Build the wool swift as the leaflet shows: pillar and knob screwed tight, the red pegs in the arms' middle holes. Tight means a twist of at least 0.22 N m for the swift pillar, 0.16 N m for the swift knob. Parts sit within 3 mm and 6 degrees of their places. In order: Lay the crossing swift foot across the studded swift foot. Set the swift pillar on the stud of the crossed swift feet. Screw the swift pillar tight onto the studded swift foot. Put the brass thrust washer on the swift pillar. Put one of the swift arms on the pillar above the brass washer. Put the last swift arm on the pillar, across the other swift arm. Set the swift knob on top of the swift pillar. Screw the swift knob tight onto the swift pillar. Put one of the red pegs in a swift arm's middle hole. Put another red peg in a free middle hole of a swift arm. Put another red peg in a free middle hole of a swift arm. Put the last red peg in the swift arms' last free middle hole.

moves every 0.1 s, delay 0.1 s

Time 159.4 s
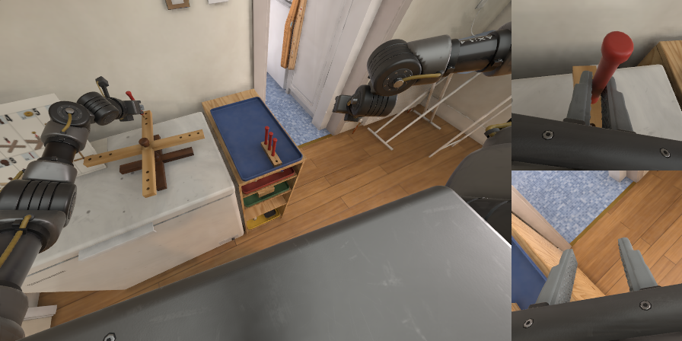C557 R576602384515567573598500480046e619526327 L377618407495559580600499507012e384587288 E481557

hold
L501500499500500500500
hold
hold
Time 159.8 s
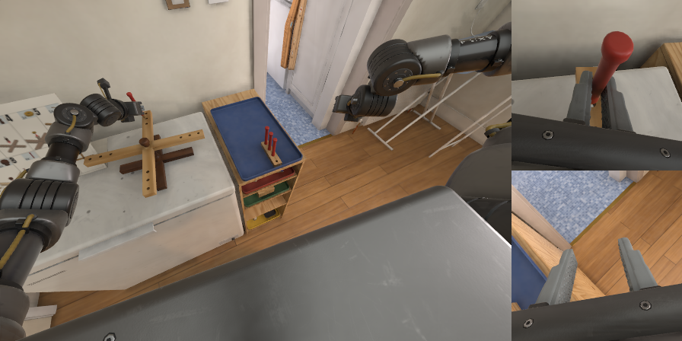C557 R576602384515567573598500480046e619526327 L376618408494558581600500508012e384587288 E481557

L502501501
L503501501
L503501500
hold
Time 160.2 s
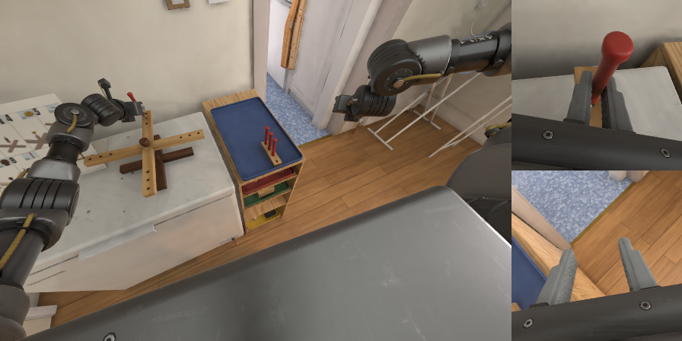C557 R576602384515567573598500480046e620526327 L377619408494559581600500508012e385587288 E481557

L500500500
hold
L500500500501500500500
L500500499e502506498
hold
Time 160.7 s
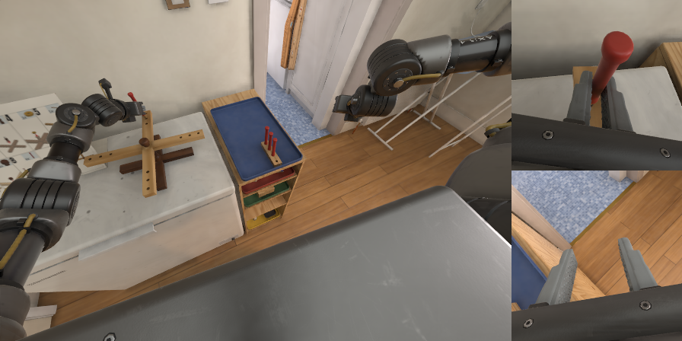C557 R576602384515567573598500480046e620526327 L377619408494558581600500508012e385587288 E481557

L500501499
hold
L500502499
L500502499
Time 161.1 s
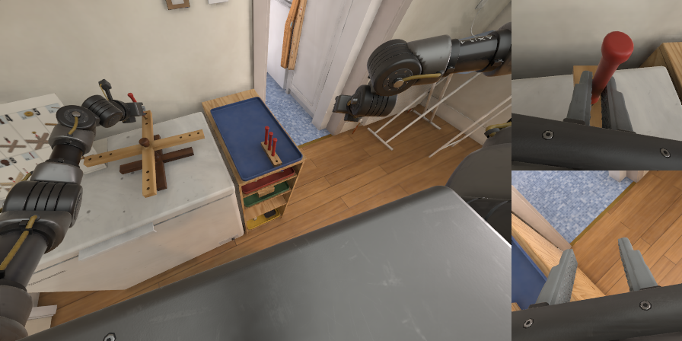C557 R576602384515567573598500480046e619526327 L377619408494558581600500508012e385589288 E481557

L500502500
L499501501
L500501501
L500502500
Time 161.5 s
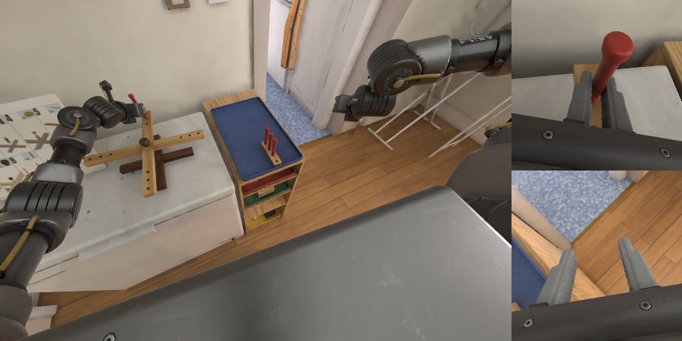C557 R576602384515567573598500480046e620526327 L377620408494558581600500508012e385589288 E481557

L500504499
L500504499
L500504500
L501503500
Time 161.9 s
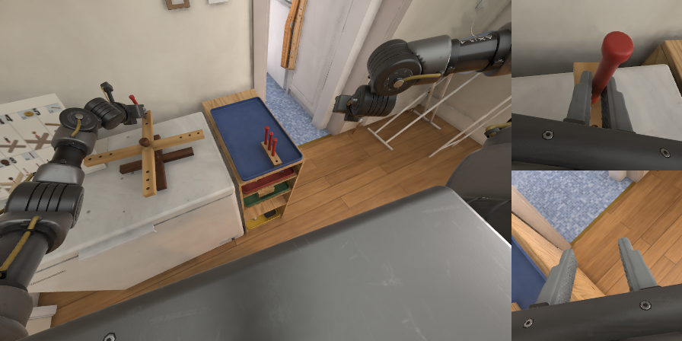C557 R576602384515567573598500480046e619526327 L377621408494558581600500508012e385590287 E481557

L501504500
L501503500
L500503500
L500502500
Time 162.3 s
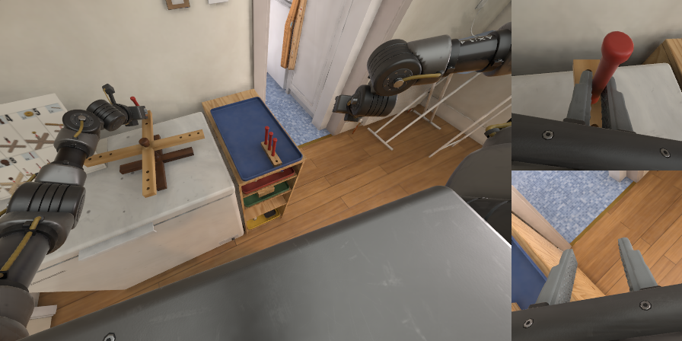C557 R576602384515567573598500480046e619526327 L378623408494558581600500508012e386590287 E481557

hold
hold
hold
L500500500500500500514
L500500500500500500513
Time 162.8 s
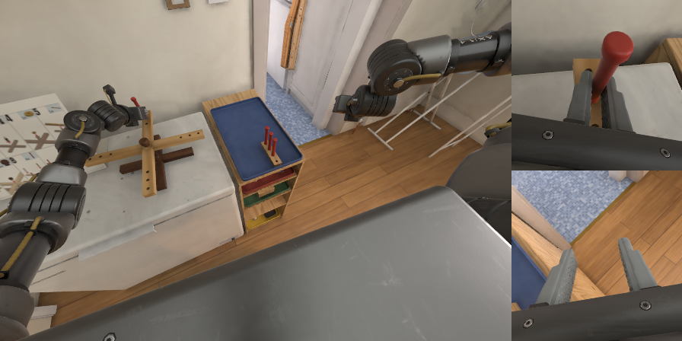C557 R576602384515567573598500480046e619526327 L378624408494558581600500508012e386590288 E481557

hold
hold
hold
hold
L501492489
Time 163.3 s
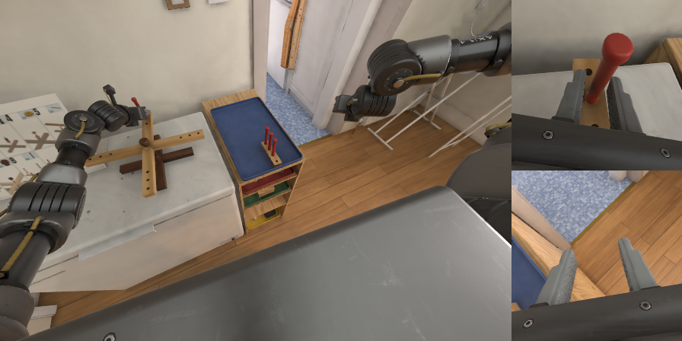C557 R576602384515567573598500480046e619526327 L378624408494558581600500508025e386590288 E481557

L502483479
L505479472500501500500
L512480472500503500500
L529487477500506500500
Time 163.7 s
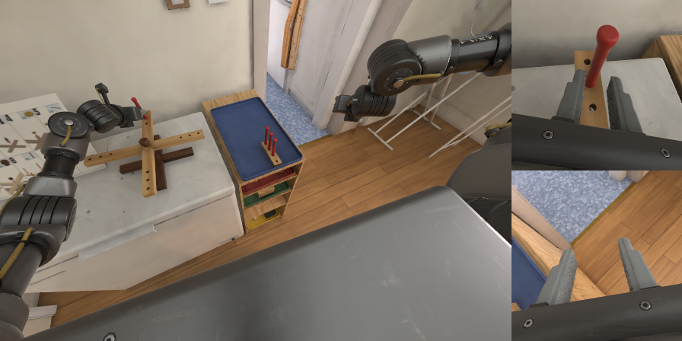C557 R576601384515567573598500480046e620526327 L380617399495558581600500507025e381594281 E481557

L546495484500510500500
L555499488500512500500e510514498
L557500488500513500500e513513501
L556500487500513500500e513510502
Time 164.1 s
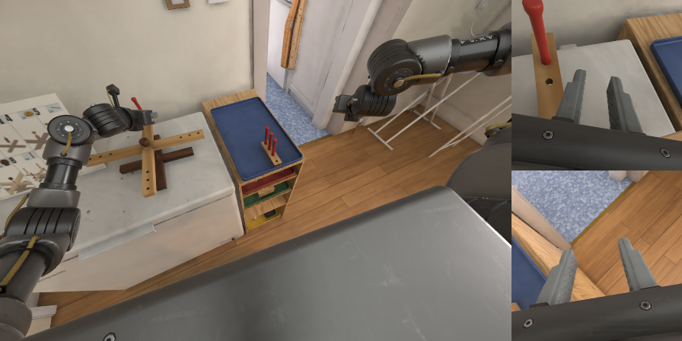C557 R576601384515567573598500480046e619526327 L399614392506558582600500493025e381599277 E481557

L556500487499513500500e513508504
L557500487499513500500
L556500487500512500500
L556500487500512499500
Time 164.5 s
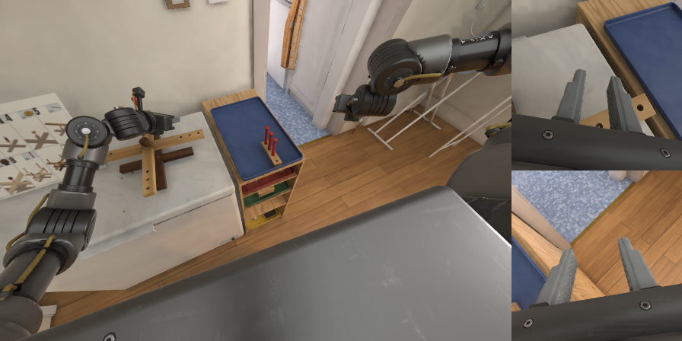C557 R576601384515567573598500480046e620526327 L422614386520558579597500475025e387603279 E481557

L555501487499513499500
L554500487500513500500e520504509
L555500487500513500500e522505509
L555501487500513500500e522503509
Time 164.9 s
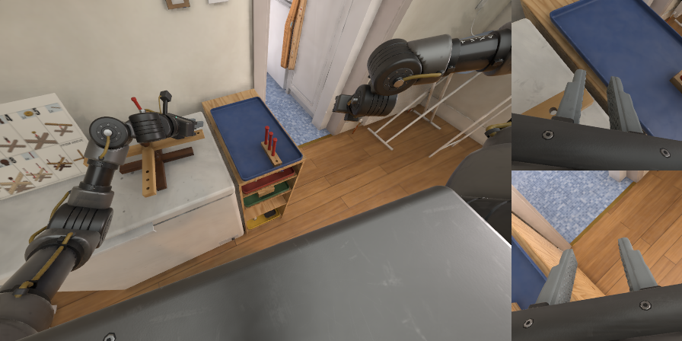C557 R576601384515567573598500480046e620526327 L446615380535558574590500457025e394605281 E481557

L555502487500512500500e521503509
L554506486500512500500e522504508
L553510486499513500500e524505506
L552514486499513500500
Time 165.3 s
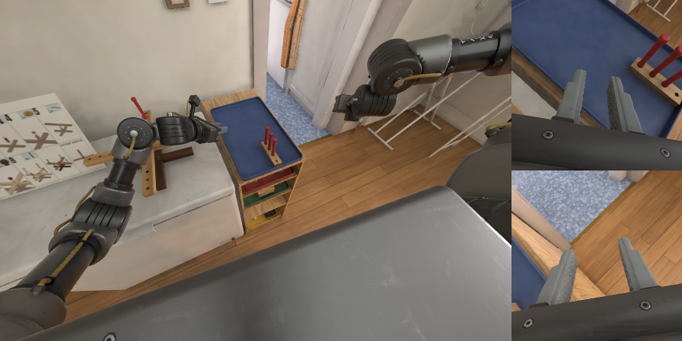C557 R576601384515567573598500480046e619526327 L470616375547558566581500442025e403607285 E481557

L551518486500513500500
L549523487500513500500
L547526488500512500500
L545528488500512500500
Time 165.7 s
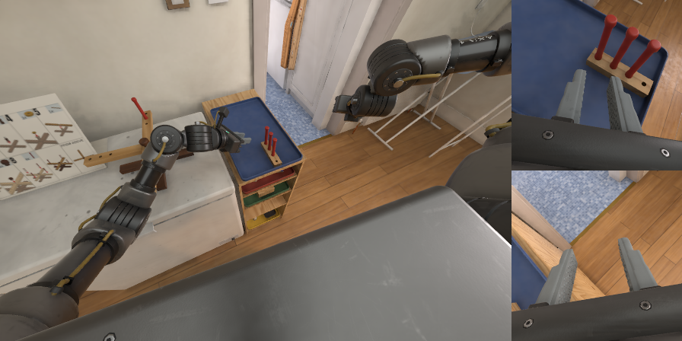C557 R576602384515567573598500480046e619526327 L491625369559559555569500427025e413610286 E481557

L542528489500511499500e525508499
L534523495500508499500e523505500
L524517500500505500500e518501502
L512510501
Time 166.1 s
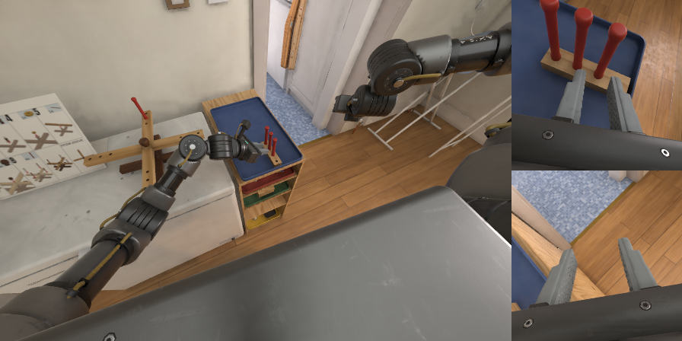C557 R576601384515567573598500480046e619526327 L508636366566559546558500418025e423613286 E481557

L503504500
hold
hold
L500499500
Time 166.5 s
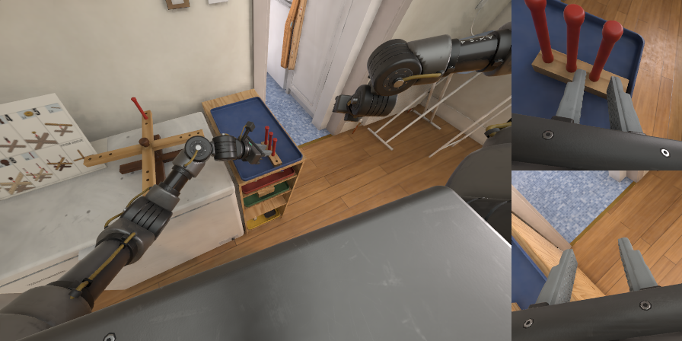C557 R576601384515567573598500480046e620526327 L510638366567559546557500418025e426612287 E481557

hold
hold
L500499500
hold
hold
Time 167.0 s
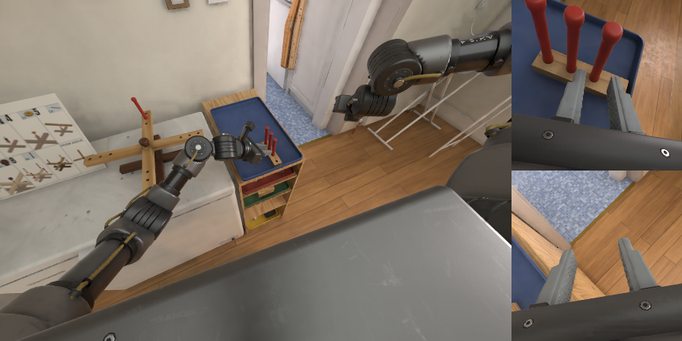C557 R576601384515567573598500480046e619526327 L510637366567559546557500418025e426612287 E481557

hold
L507506504
L513511508
L515513509
L515512509
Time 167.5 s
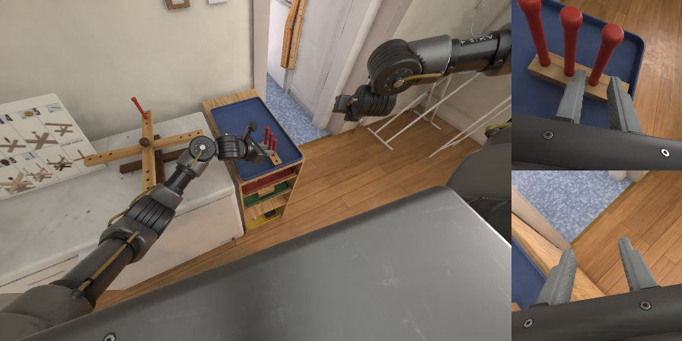C557 R576601384515567573598500480046e620526327 L513640368567559546557500418025e429612288 E481557

L512510508
L509508506
L505505503
hold
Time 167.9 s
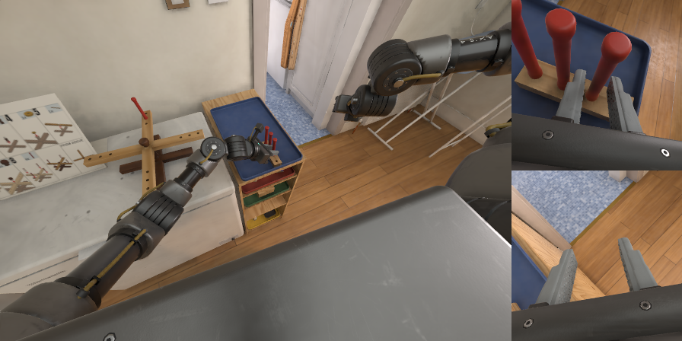C557 R576601384515567573598500480046e619526327 L518645371567559546557500418025e434610289 E481557

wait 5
L499500500
hold
hold
hold
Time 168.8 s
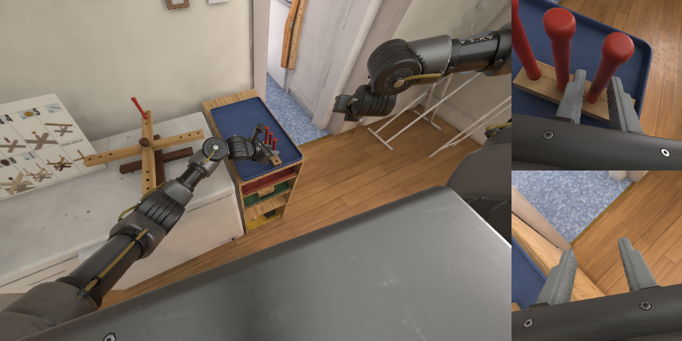C557 R576601384515567573598500480046e619526327 L519645372567559546557500418025e435610290 E481557

L500500499500500500475
hold
hold
L500500500
hold
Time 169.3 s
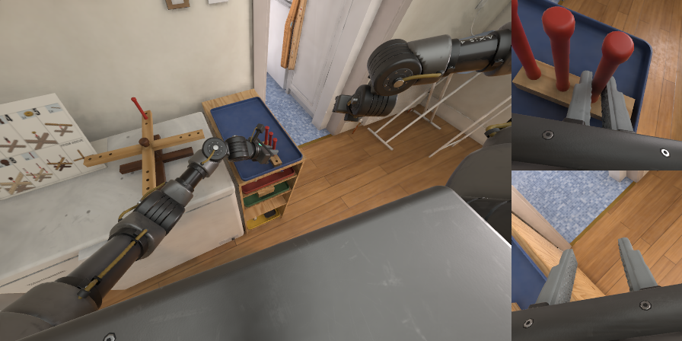C557 R576601384515567573598500480046e619526327 L519645372567559546557500418012e435610289 E481557

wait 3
L500490500
L498479500
L490474499500498500500
L479474498500495500500e485504497
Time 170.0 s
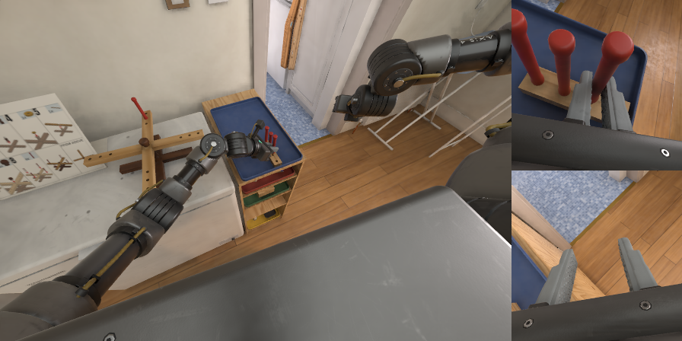C557 R576602384515567573598500480046e619526327 L518639372566559546557500418012e434609290 E481557

L465473498500491500500e478508492
L455472497500488499500e472508490
L449473496500487500500e470506490
L449475496500487500500e472504491
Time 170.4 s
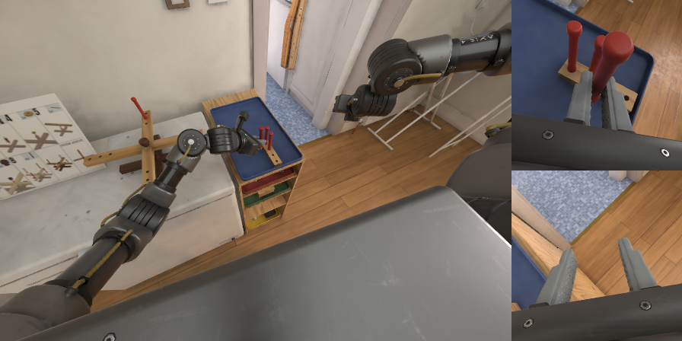C557 R576601384515567573598500480046e619526327 L502627370559558555568500427012e425611288 E481557

L447477496500486500500e472502492
L446479496500486500500e472500492
L444483496499486500500e472499492
L443487496499486500500e472498491
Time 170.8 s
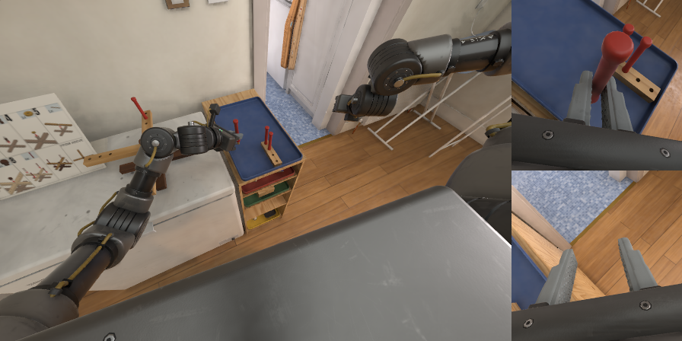C557 R576601384515567573598500480046e619526327 L480618369547558566582500442012e412612284 E481557

L442491495500486500500e472499488
L443494495500486500500
L442498495500486500500
L441500494500486500500
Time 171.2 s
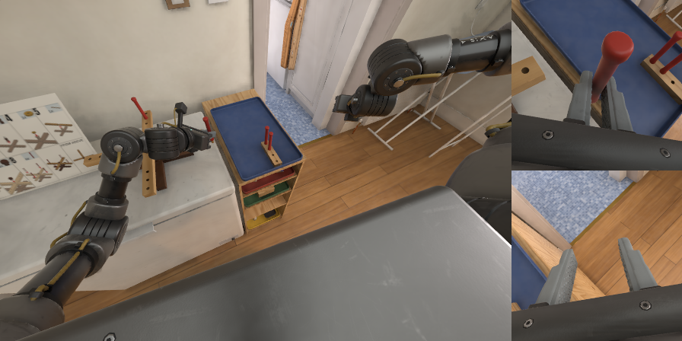C557 R576601384515567573598500480046e620526327 L455614367533558574592500460012e400612279 E481557

L442500494500486500500e474499482
L441500494499486500500e476499482
L442501494499487500500e477498482
L442500494500487501500
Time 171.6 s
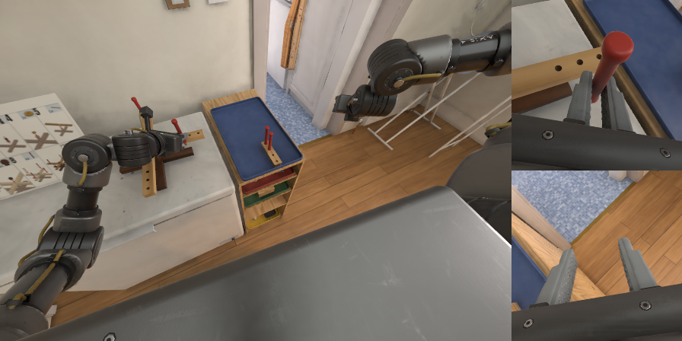C557 R576601384515567573598500480046e620526327 L430614364517559579598499480012e389612271 E481557

L442500494500486501500
L442500494500486500500
L442500493500486500500e481497480
L442500493500487500500e484498481
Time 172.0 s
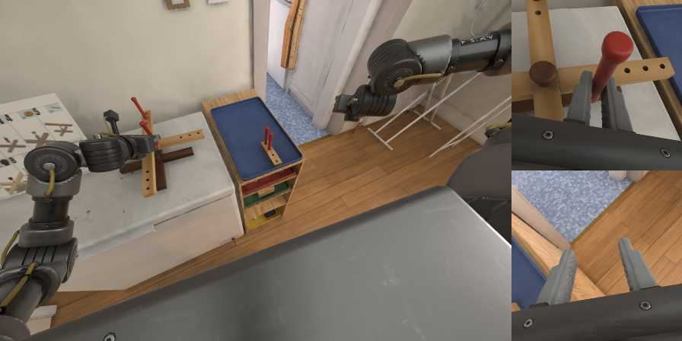C557 R576601384515567573598500480046e620526327 L405614362501559581600500500012e378610262 E481557

L442500493500487500500
L442500493500486500500
L442499493500486501500
L443499493500486501500
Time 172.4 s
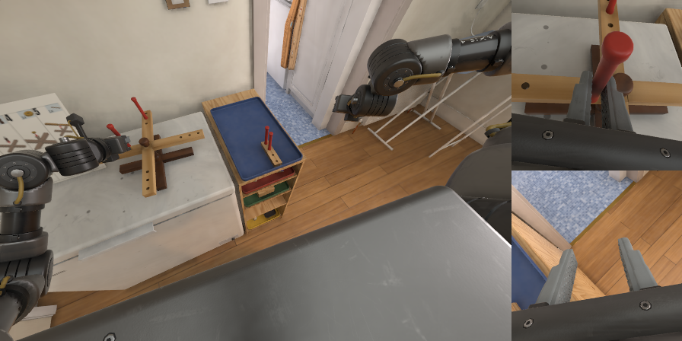C557 R576601384515567573598500480046e620526327 L380614359485559579598499519012e371608254 E481557

L443501492500486500500e488495485
L446503492500487500500e491497485
L458508494500490501500e493499486
L473512496500494501500e495501487
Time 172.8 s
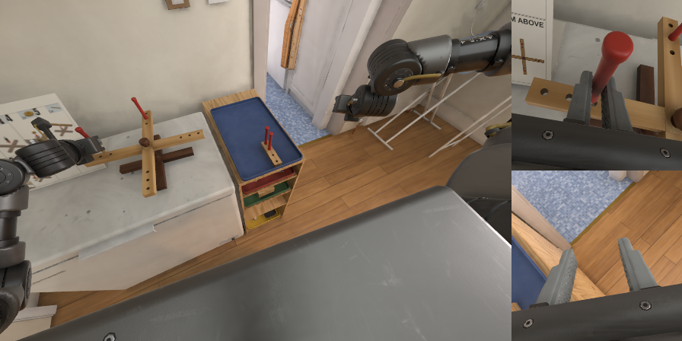C557 R576602384515567573598500480046e620526327 L356615356470559575593500538012e365606248 E481557

L488509498501497500500e499503492
hold
hold
hold
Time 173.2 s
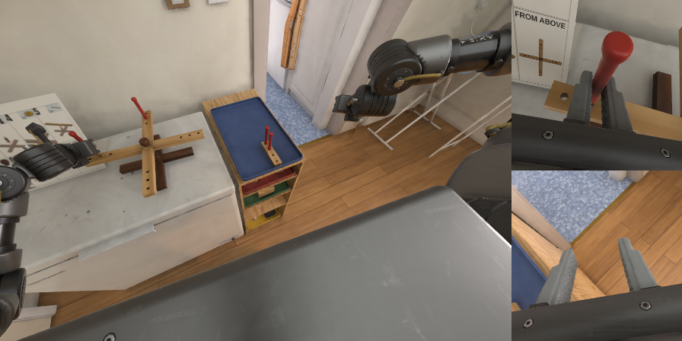C557 R576601384515567573598500480046e620526327 L351618355466559574591499542012e364606245 E481557

hold
hold
L500501500
L501503499499500500500
L501504499
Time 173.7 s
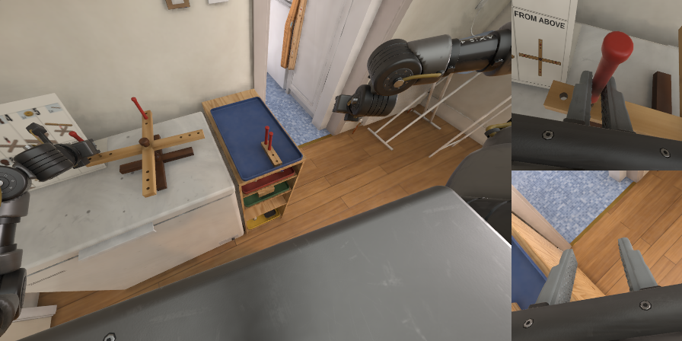C557 R576601384515567573598500480046e620526327 L351619355466559574591500542012e364606245 E481557

L501503500
L501503500
L501502500
L500502500
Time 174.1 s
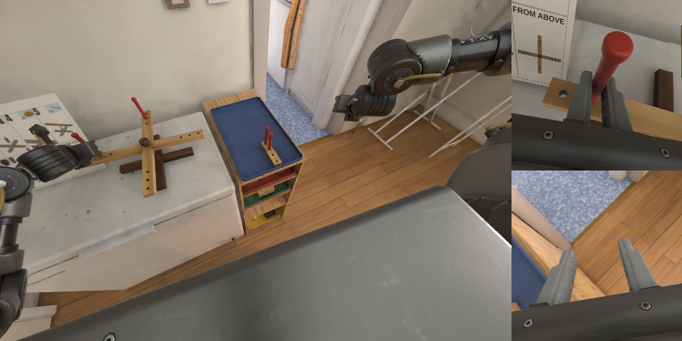C557 R576601384515567573598500480046e620526327 L352620355466559573591500542012e365606244 E481557

L499502499
L499502499
L500502500
L500503500
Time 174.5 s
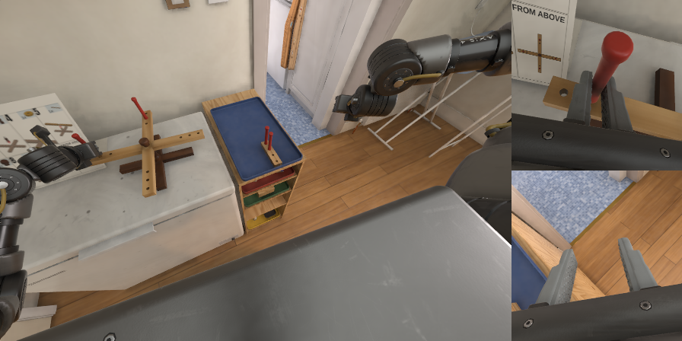C557 R576601384515567573598500480046e620526327 L351621355466559573591500542012e364607244 E481557

L501503499
L500504499
L500504499
L500504499
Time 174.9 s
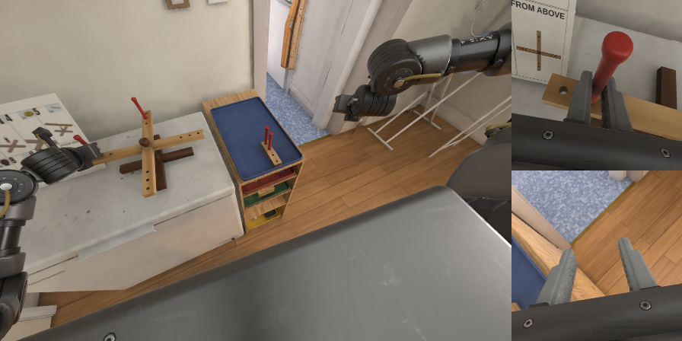C557 R576601384515567573598500480046e620526327 L351622355466559573591500542012e365607243 E481557

L501504499
L501503499
L500502500
hold
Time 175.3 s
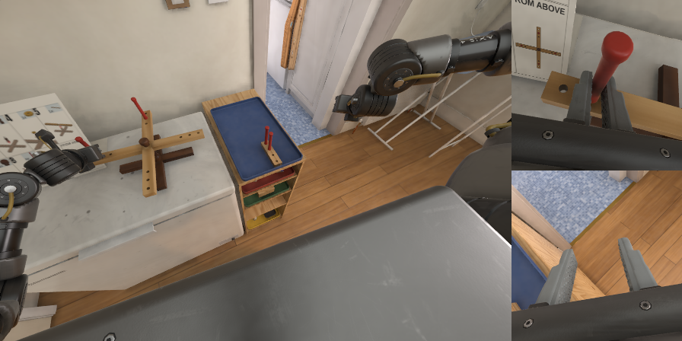C557 R576601384515567573598500480046e620526327 L352624354466559573591500542012e365608242 E481557

L500501500
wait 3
L500500500500500500514
L500500500500500500513
hold
hold
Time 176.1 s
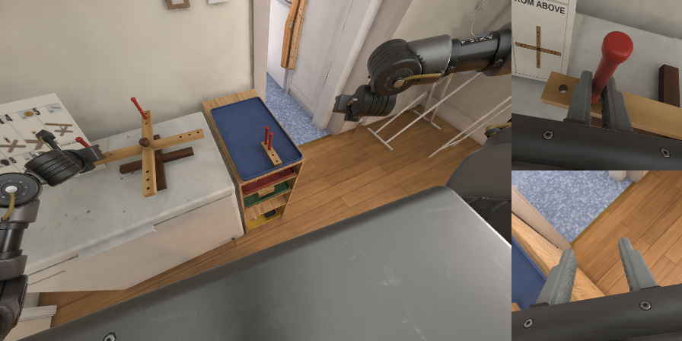C557 R576601384515567573598500480046e620526327 L352624355466559573591500542012e365608242 E481557

hold
hold
hold
hold
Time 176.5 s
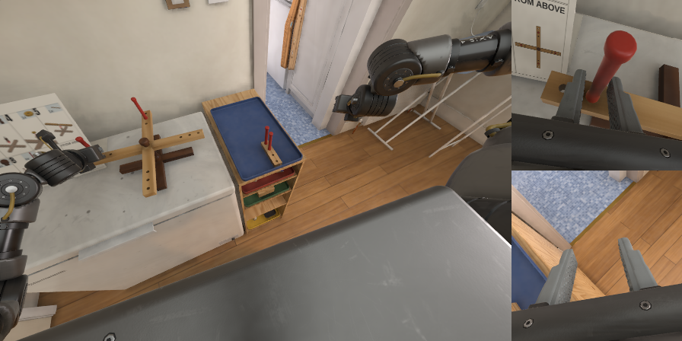C557 R576601384515567573598500480046e620526327 L352624355466559573591500542025e365608242 E481557

L504491490
L510483481
L517479477500501500500
L524481480500503500500
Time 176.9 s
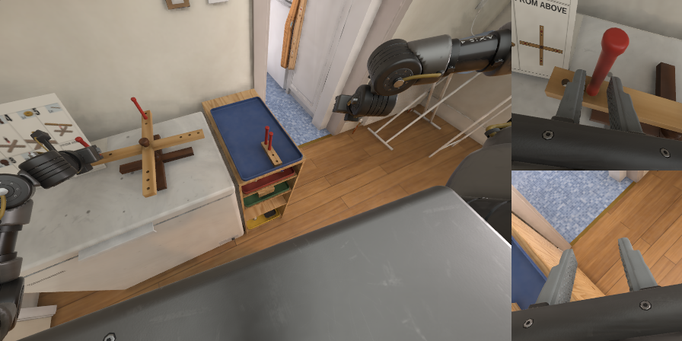C557 R576601384515567573598500480046e620526327 L354621350466559573591500542025e364607240 E481557

L536491492500506500500
L549502504500509500500e513509513
L556507510499511500500e518513517
L556507511499511500500e519513518
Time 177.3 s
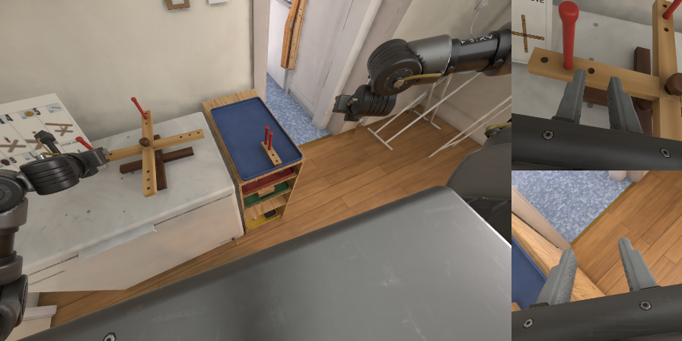C557 R576601384515567573598500480046e620526328 L369617347473559576594500534025e366609243 E481557

L556508511500511500500e519512516
L556508511500512500500e520512515
L556507510500512500500e521512515
L556507510500512499500e523512515
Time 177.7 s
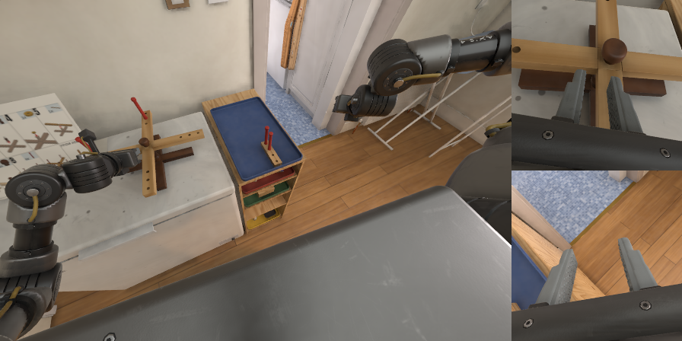C557 R576601384515567573598500480046e619526327 L393620351485559579598501518025e375614250 E481557

L556508510500511499500
L556507511500511500500
L555507510500511500500
L555507509500511500500
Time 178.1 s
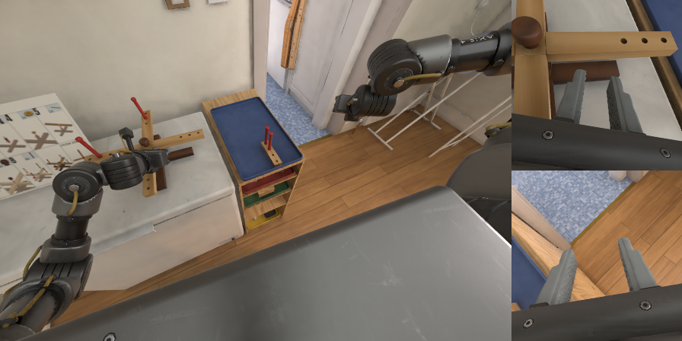C557 R576601384515567573598500480046e619526327 L417623356499559581600500501025e385619256 E481557

L556507509500512500500e524508511
L556507510501512499500e525507511
L555508509500511499500e523505512
L555508509500511500500e522502515
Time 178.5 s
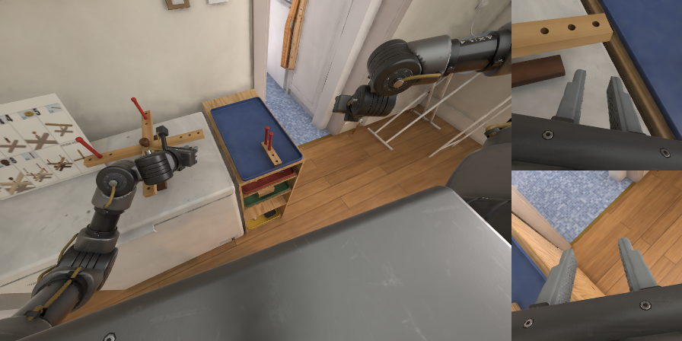C557 R576602384515567573598500480046e619526327 L441627360513559580599500484025e395622262 E481557

L556507509501511500500e523500516
L555507509500511500500e523500516
L556507509500512500500e525497517
L556507508500512499500e525496517
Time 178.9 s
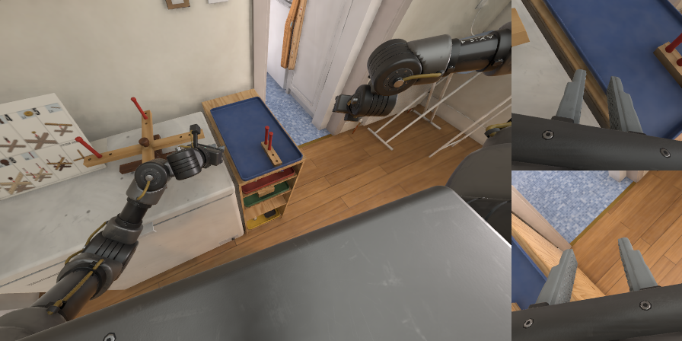C557 R576601384515567573598500480046e619526327 L465630364526559576595500468025e405622269 E481557

L555508508500511499500e526495517
L554507509500511500500e527494518
L554508509500511500500e529492518
L550508509500510500500e528491517
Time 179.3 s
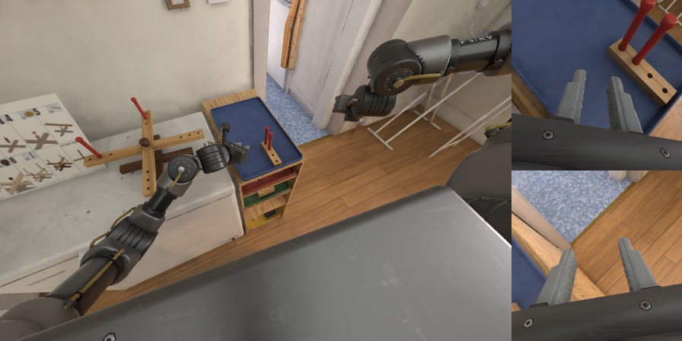C557 R576601384515567573598500480046e619526327 L490633368539559571588500452025e417620277 E481557

L540509510500508499500e524491514
L527509510500505499500
L513506506
hold
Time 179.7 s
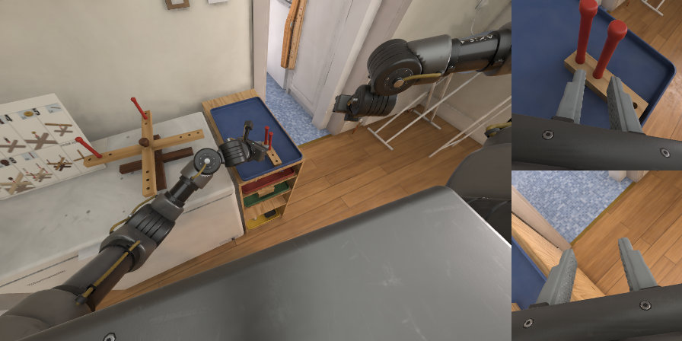C557 R576601384515567573598500480046e619526327 L507637372547559566582500442025e428616283 E481557

hold
hold
L505506506
L510511512
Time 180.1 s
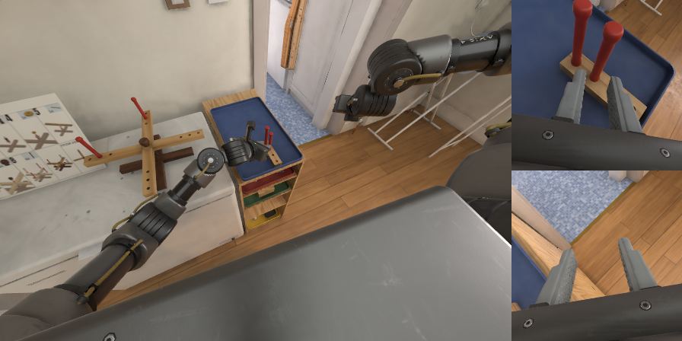C557 R576601384515567573598500480046e620526327 L508637373547559566582499442025e429616284 E481557

L512512515501500501500
L511512513
L508511511
L506508509
